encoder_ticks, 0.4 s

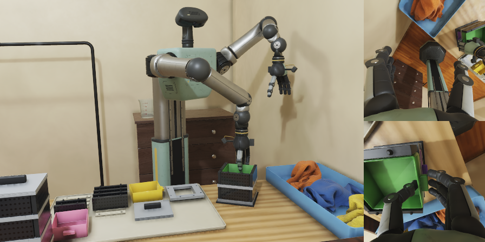R joints 90 16 -120 99 -62 -6 57, 463 -74 124, 1 -4 -100, -43 90 -4, 18, tips 0 -20 145, 23 15 147, 0 16 147, -23 16 146. L joints 138 36 -125 114 -71 33 -108, 482 204 445, 0 0 -100, 0 -100 0, 126, tips 0 76 145, 23 -74 147, 0 -74 147, -23 -74 147. Torso joints 841. Base. Camera 1373 -1314 607, -71 68 -17, 69 72 -3
3068,2226,679,3178,1344,1976,2700,18,0,-20,145,23,15,147,0,16,147,-23,16,146,3620,2454,622,3345,1240,2419,816,126,0,76,145,23,-74,147,0,-74,147,-23,-74,147,841,0,0,2048

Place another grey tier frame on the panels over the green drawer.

3069,2226,679,3179,1343,1976,2700,34,0,-26,145,23,25,147,0,25,147,-23,24,146,3620,2454,622,3345,1240,2419,816,126,0,76,145,23,-74,147,0,-74,147,-23,-74,147,841,0,0,2048
